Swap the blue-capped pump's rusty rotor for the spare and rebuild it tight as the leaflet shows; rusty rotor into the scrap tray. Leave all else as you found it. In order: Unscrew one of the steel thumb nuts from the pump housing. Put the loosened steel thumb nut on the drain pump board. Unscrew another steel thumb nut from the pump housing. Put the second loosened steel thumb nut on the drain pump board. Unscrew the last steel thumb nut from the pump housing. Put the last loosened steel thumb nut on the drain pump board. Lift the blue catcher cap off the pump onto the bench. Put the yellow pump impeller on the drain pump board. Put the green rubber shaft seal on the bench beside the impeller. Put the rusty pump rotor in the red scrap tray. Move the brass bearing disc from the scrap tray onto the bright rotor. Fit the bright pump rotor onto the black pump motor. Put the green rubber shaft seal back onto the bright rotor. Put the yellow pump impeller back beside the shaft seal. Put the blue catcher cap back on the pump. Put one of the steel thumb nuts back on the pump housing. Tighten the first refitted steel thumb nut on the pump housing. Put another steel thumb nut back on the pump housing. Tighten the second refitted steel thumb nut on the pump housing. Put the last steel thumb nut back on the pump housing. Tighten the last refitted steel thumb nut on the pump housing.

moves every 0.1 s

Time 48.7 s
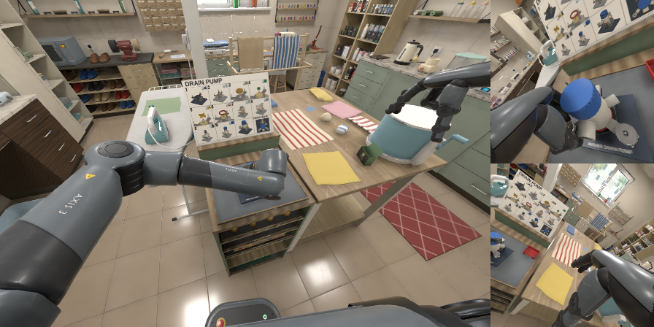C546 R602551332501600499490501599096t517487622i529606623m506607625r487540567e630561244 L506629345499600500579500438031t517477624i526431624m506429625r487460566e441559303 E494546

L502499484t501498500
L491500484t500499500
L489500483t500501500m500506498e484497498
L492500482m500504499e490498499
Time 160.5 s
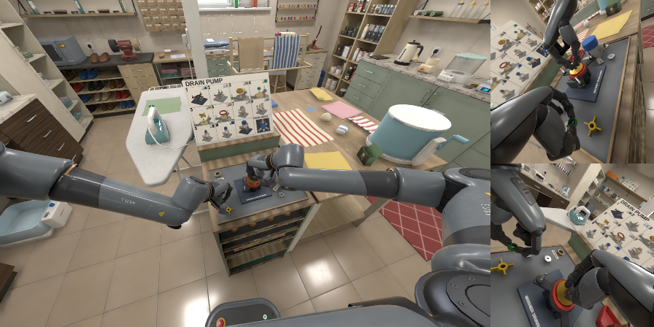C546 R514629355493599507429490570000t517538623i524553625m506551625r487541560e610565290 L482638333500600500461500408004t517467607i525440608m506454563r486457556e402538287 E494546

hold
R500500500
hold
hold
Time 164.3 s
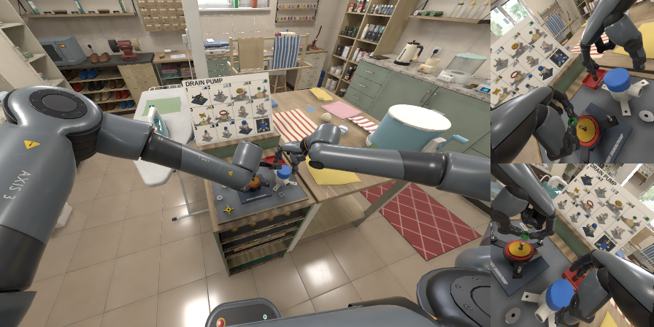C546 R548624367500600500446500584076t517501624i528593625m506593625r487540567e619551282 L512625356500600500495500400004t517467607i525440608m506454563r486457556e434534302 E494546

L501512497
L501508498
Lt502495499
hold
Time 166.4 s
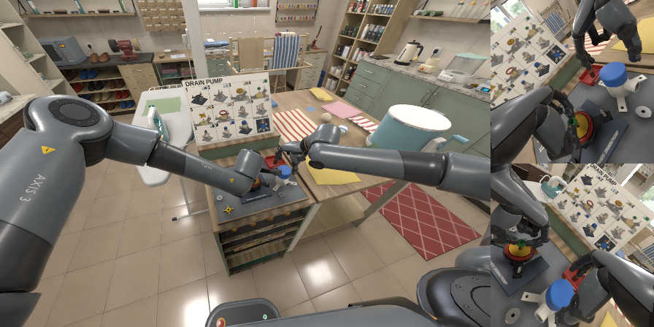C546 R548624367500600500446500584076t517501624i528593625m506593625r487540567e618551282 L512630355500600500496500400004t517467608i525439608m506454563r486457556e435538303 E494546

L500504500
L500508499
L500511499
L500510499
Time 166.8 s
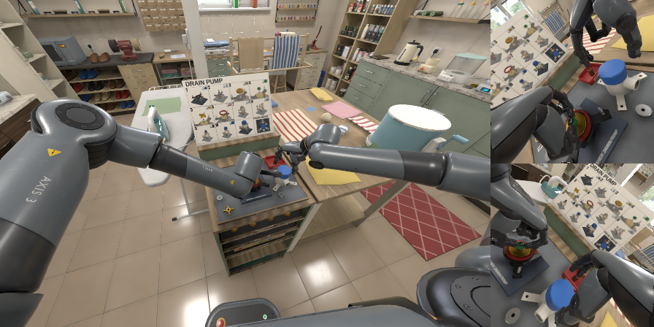C546 R548624367500600500446500584076t517501624i528593625m506593625r487540567e618551282 L512633355500600500496500400004t517467608i525439608m506454563r486457556e436540303 E494546

L500506499
L500503499
hold
hold
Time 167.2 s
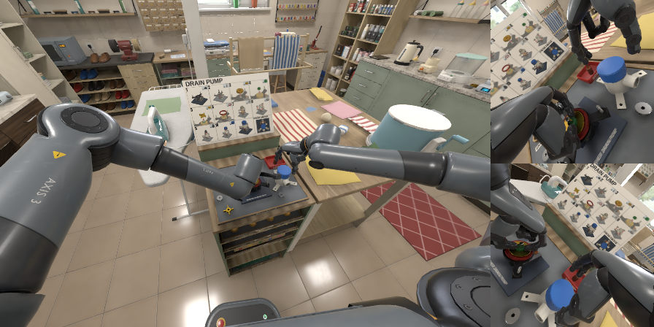C546 R548624367500600500446500584076t517501624i528593625m506593625r487540567e618551282 L512635355500600500496500400004t518467607i525439608m506454563r486457556e436541303 E494546

hold
Lt501498499i500503499
Lt500500501i500501500
Lt500501500i500499500
Lt500502500i500498500
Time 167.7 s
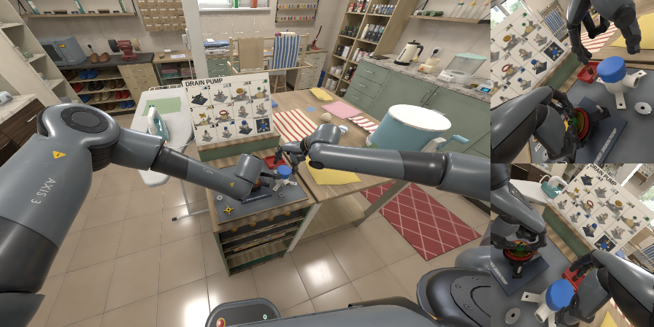C546 R548624367500600500446500584076t517501624i528593625m506593625r487540567e618551282 L512635355500600500496500400004t517467607i525438609m506454563r486457556e436541303 E494546

Lt500503500i500498500
Lt500504500i500497500
Lt500506501i500496500
Lt500506501i500495500
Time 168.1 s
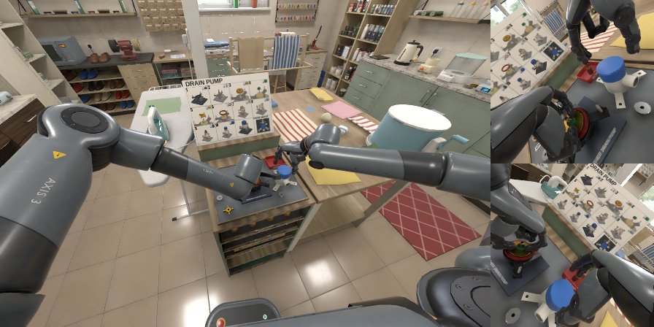C546 R548624367500600500446500584076t517501624i528593625m506593625r487540567e618551282 L512635355500600500496500400009t517470607i526435608m506454563r486457556e436541303 E494546

hold
hold
L500499500t500502501i500501500
L500496500
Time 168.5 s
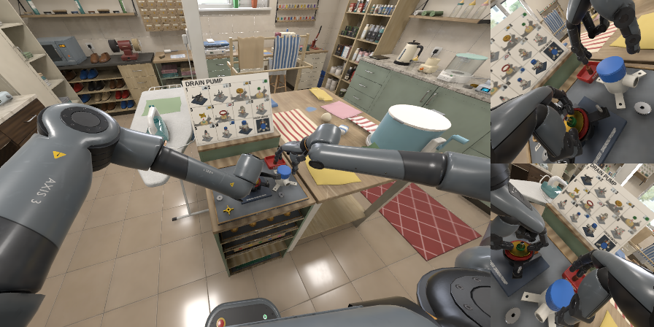C546 R548624367500600500446500584076t517501624i528593625m506593625r487540567e618551282 L512635355500600500496500400014t518474607i526432608m506454563r486457556e436541303 E494546

L500490500i500502500
L500481500m500501504r500501504e499485498
L500475500t500500499m500500506r500503506e498481497
L500474500m500500506r500502507e496482496
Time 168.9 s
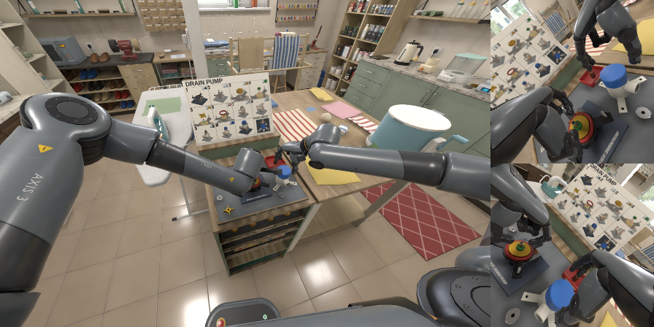C546 R548624367500600500446500584076t517501624i528593625m506593625r487540567e618551282 L512628355500600500496500400014t517475608i526434608m506455566r487458559e435536302 E494546

L500479500i500499501m500500506r500501506e498487497
R500500500 L500487500m500501505r500500504
L500493500m500501504r500500503
Lm500501503
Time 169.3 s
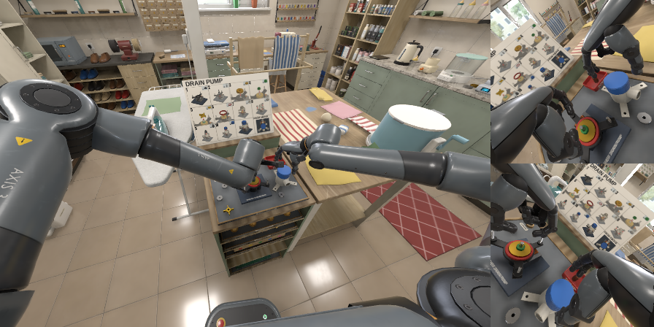C546 R548624367500600500446500584076t517501624i528593625m506593625r487540567e618551282 L512621355500600500496500400014t518475607i526433609m506456573r487460565e434532301 E494546

hold
hold
Lt500500502i500499502m500500501
Lt499506508i501491510m500499512
Lt499519515i502477515m500486533
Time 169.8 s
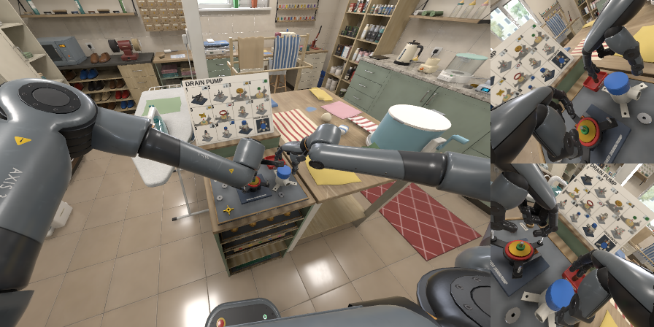C546 R548624367500600500446500584076t517501624i528593625m506593625r487540567e618551282 L512621355500600500496500400016t517476610i526430613m506457577r487460566e434532301 E494546

Lt500530514i503469512m500455546
Lt500531507i502473505m500442537
Lm500451518
Lt500510498i501493498m500473502
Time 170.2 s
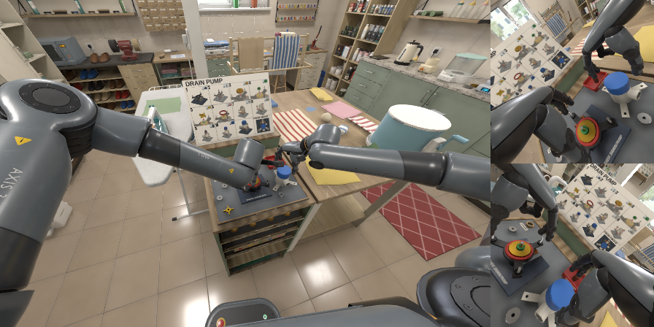C546 R548624367500600500446500584076t517501624i528593625m506593625r487540567e618551282 L512621355500600500496500400093t517509623i529397624m506403625r487460566e434532301 E494546

Li500497499
Lm500496499
hold
hold
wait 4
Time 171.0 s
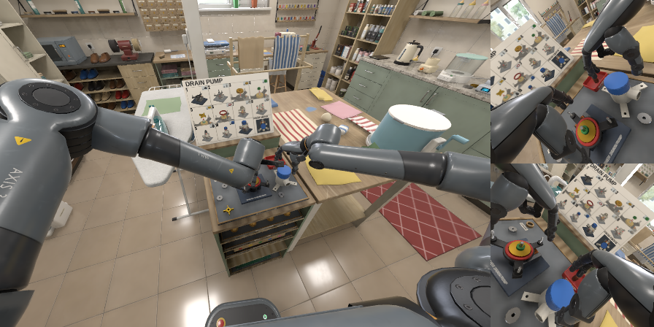C546 R548624367500600500446500584076t517501624i528593625m506593625r487540567e618551282 L512621355500600500496500400096t517512622i529394623m506393624r487460566e434532301 E494546

L495501499500502500500t500489501i499510501m500505500
L487502498500504500500t500483501i499515501m500511500
L473503496500509500500t500483501i499515501m500512500
L460505494500514500500t500486500i499512500m500512500e462496486
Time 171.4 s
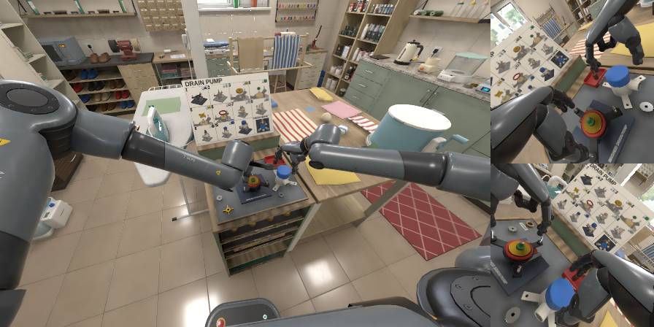C546 R548624367500600500446500584076t517501624i528593625m506593625r487540567e618551282 L504622354500600501486501401073t517496623i528409625m506404624r487460566e427532299 E494546

L456509488500516500500t500488500i499513500m500512500e456496481
L460513481500517500500t500494500m500512500e458502480
L472520472499517500500t500495500i499505500m500512500e464509482
L485525464499516500500m500501500e473514486
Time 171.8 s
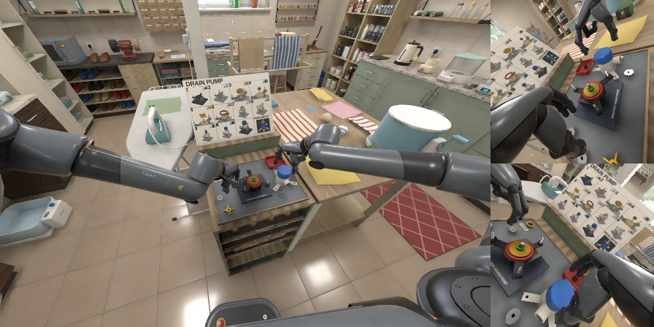C546 R548624367500600500446500584076t517501624i528593625m506593625r487540567e619551282 L490629344500600501461500408052t517487623i527420625m506418624r487460566e410532292 E494546

L493527461500514500500t500493500i500502500m500499500r500500499e481518490
L495525464500512500500t500501500i500501500m500501500r500500501e483518491
L497518474499509500500t500498500i500502500m500505500r500500499
L498510485499505500500t500502500i500501500m500502500r500500501
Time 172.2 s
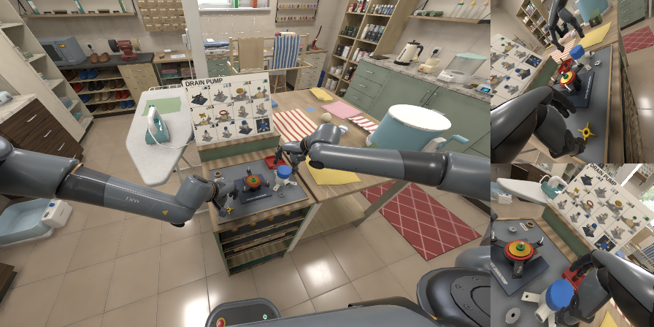C546 R548624368500600500446500584076t517501624i528593625m506593625r487540567e619551282 L488638331500600501447500415048t517485623i526421625m506420625r487460566e403539288 E494546

L500504493t500499500
Lt500501500i500499500m500501500
Li500499500
hold
hold
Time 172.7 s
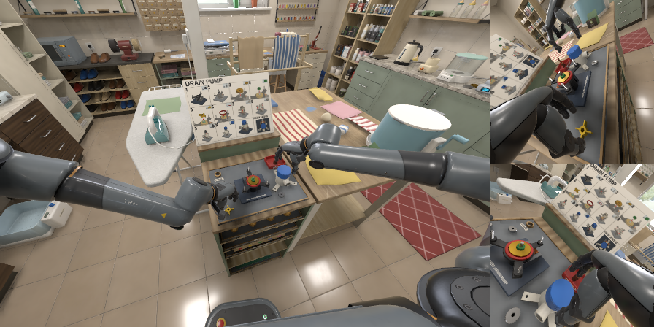C546 R548624367500600500446500584076t517501624i528593625m506593625r487540567e618551282 L487639330500600500446500416049t517486623i526421625m506421625r487460567e402540287 E494546

hold
hold
L500501501
hold
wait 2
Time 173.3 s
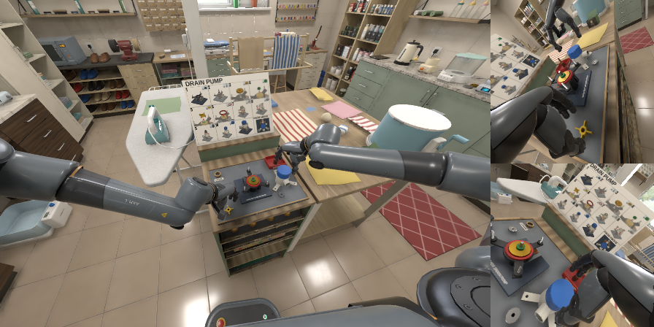C546 R548624367500600500446500584076t517501624i528593625m506593625r487540567e618551282 L487639330500600500446500416049t517486623i526421625m506421625r487460567e402540287 E494546

L501508501500498500500t500498500i500501500m500501500
L501516502500496500500t500493500i500503500m500503500r500500498
L501518501t500498500i500501500m500501500r500500499
L500515501t500501500r500501500
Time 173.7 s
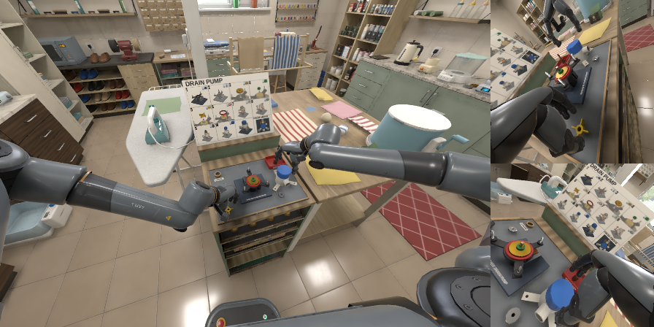C546 R548624367500600500446500584076t517501624i528593625m506593625r487540567e618551282 L488644331500600500449500414043t517482623i526423625m506423625r487460566e403545289 E494546

L500511500r500500501
L500507500
L500503500
L500501500500499500500
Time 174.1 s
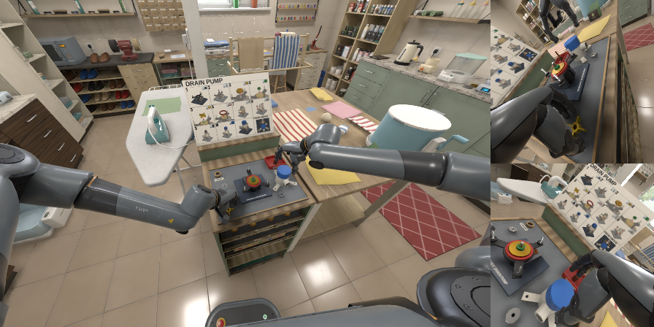C546 R548624367500600500446500584076t517501624i528593625m506593625r487540567e618551282 L488647331500600500449500414046t517485623i526422625m506422625r487460567e403549289 E494546

hold
Lt500497500i500503500m500503500
Lt500491500i499508500m500508500
Lt500488500i499512500m500512500
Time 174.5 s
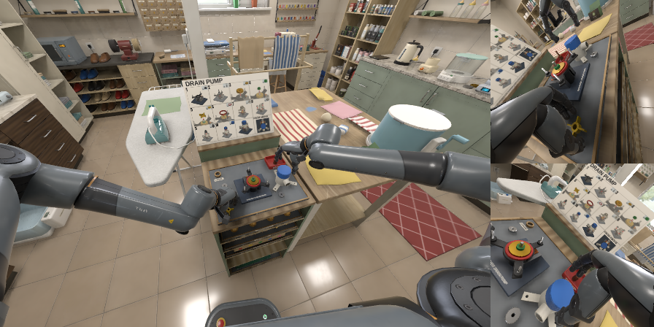C546 R548624367500600500446500584076t517501624i528593625m506593625r487540567e618551282 L488648331500600500450500413041t517482623i526425625m506425625r487460567e403549289 E494546

Lt500489500i499512500m500512500
Lt500490500i499511500m500511500
Lt500492500i500505500m500505500
Lt501500500i500501500m500501500
